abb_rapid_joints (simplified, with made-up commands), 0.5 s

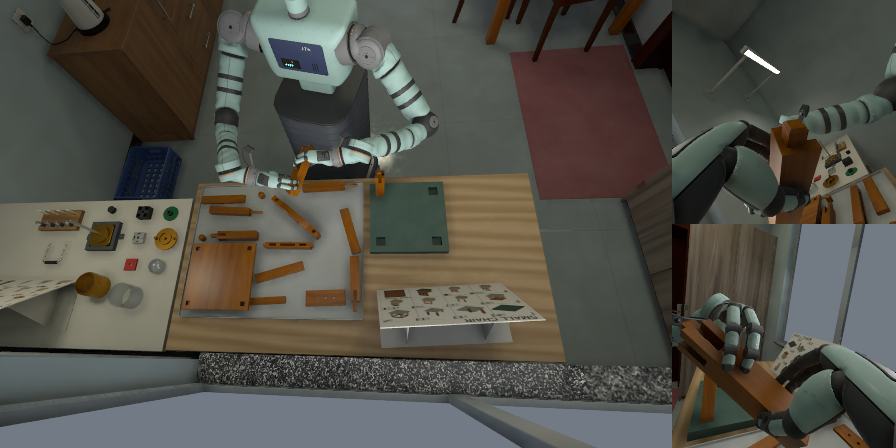R joints 52 12 -25 76 118 -82 6, 467 88 1036, -47 57 -67, 44 81 39, 33, tips 14 16 105, 18 61 105, 3 61 104. L joints 18 47 -14 123 107 -45 -13, 414 103 1060, 18 -71 -68, -44 57 -70, 26, tips 13 -16 105, 21 -54 106, 4 -56 106. Torso joints 295. Base. Camera 909 510 2007, -32 -22 -92, -31 94 -12
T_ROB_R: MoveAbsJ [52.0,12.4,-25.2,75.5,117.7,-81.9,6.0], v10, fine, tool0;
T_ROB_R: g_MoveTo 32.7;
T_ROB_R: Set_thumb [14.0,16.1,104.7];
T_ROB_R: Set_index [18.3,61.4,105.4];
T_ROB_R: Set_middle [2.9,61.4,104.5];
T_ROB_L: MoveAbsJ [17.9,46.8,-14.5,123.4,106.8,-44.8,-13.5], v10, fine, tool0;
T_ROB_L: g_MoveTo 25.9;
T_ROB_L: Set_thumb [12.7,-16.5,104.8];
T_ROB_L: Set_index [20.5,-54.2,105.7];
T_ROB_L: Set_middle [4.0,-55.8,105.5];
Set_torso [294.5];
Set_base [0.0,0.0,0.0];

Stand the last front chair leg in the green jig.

T_ROB_R: MoveAbsJ [52.1,12.4,-25.2,75.4,117.8,-82.0,6.0], v10, fine, tool0;
T_ROB_R: g_MoveTo 48.4;
T_ROB_R: Set_thumb [12.4,8.5,105.0];
T_ROB_R: Set_index [17.4,69.4,105.5];
T_ROB_R: Set_middle [2.9,69.9,105.1];
T_ROB_L: MoveAbsJ [17.9,46.8,-14.5,123.4,106.9,-44.8,-13.5], v10, fine, tool0;
T_ROB_L: g_MoveTo 11.3;
T_ROB_L: Set_thumb [17.4,-50.5,91.8];
T_ROB_L: Set_index [16.8,-32.5,96.7];
T_ROB_L: Set_middle [4.0,-43.2,100.3];
